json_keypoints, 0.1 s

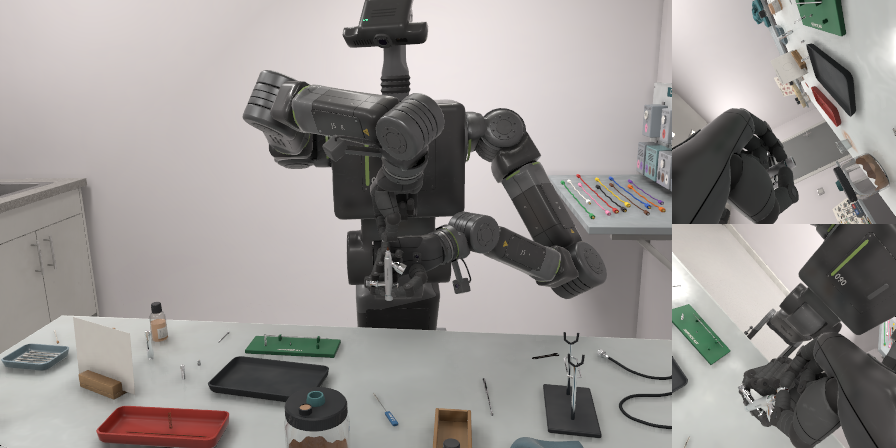R 436 -39 236, -4 -1 -100, -99 -15 4, 0, tips 17 36 106, 19 54 108, 6 44 67, -10 41 60, -22 40 54. L 446 -43 152, 91 -33 -24, 34 94 0, 0, tips 18 -35 106, 19 -55 108, 7 -45 63, -10 -43 56, -22 -42 51. Base. Camera 1378 -68 502, -97 -5 -24, -4 100 -4
{"right": {"points": [440.9, -38.7, 356.1, 445.4, -37.9, 235.7, 425.7, -40.9, 236.6], "thumb": [17.4, 36.1, 106.3], "index": [18.8, 53.9, 108.4], "middle": [6.2, 43.9, 66.9], "ring": [-10.0, 41.1, 59.8], "little": [-21.8, 40.1, 54.2]}, "left": {"points": [336.9, -3.2, 180.8, 449.6, -34.0, 151.5, 442.7, -52.8, 151.6], "thumb": [17.8, -35.0, 105.9], "index": [18.8, -54.5, 107.7], "middle": [6.6, -45.3, 62.9], "ring": [-10.0, -42.7, 55.9], "little": [-22.0, -41.6, 50.5]}, "base": [0.0, 0.0, 0.000]}

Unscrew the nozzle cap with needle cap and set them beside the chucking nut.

{"right": {"points": [433.7, -64.6, 355.1, 438.2, -64.7, 234.7, 418.2, -64.5, 235.6], "thumb": [17.6, 38.1, 105.3], "index": [19.0, 51.3, 107.1], "middle": [6.0, 44.3, 66.6], "ring": [-10.1, 41.1, 59.8], "little": [-21.4, 40.2, 54.3]}, "left": {"points": [336.8, -3.2, 181.0, 449.5, -33.9, 151.7, 442.6, -52.6, 151.7], "thumb": [20.4, -55.0, 94.9], "index": [24.0, -34.4, 89.9], "middle": [6.6, -45.4, 63.0], "ring": [-10.5, -42.2, 56.5], "little": [-21.5, -41.6, 50.9]}}
